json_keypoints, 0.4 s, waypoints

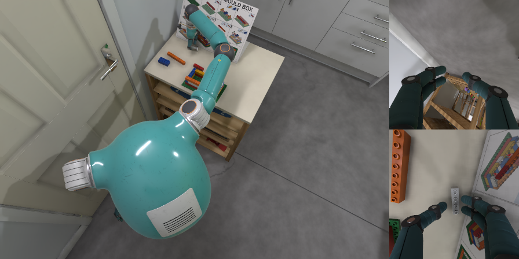R 606 -504 805, 6 -5 -100, 70 -71 8, 26, tips 0 -22 145, 12 21 147, -12 21 147. L 7 320 234, -68 31 -66, 1 -90 -43, 30, tips 0 24 146, 12 -23 147, -12 -23 147. Base. Camera -267 -17 1828, 35 -21 -91, -48 -87 2
{"right": {"points": [598.3, -498.5, 924.7, 589.9, -488.0, 803.3, 621.8, -520.7, 806.9], "thumb": [0.0, -21.9, 145.0], "index": [11.5, 21.1, 146.5], "middle": [-11.5, 21.0, 146.7]}, "left": {"points": [88.4, 282.7, 313.5, 7.0, 297.6, 223.0, 6.6, 342.9, 244.8], "thumb": [0.0, 24.3, 145.6], "index": [11.5, -23.0, 146.7], "middle": [-11.5, -23.0, 146.7]}, "base": [0.0, 0.0, 0.000]}

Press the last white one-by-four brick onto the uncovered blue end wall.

{"right": {"points": [601.1, -499.4, 904.7, 594.9, -491.2, 783.7, 620.5, -517.4, 786.2], "thumb": [0.0, -17.9, 145.0], "index": [11.5, 16.1, 146.5], "middle": [-11.5, 16.0, 146.7]}, "left": {"points": [88.4, 282.7, 313.5, 7.0, 297.6, 223.1, 6.6, 342.7, 244.7], "thumb": [0.0, 24.3, 144.9], "index": [11.5, -23.0, 146.2], "middle": [-11.5, -23.0, 146.2]}, "base": [-0.2, 0.1, 0.000]}
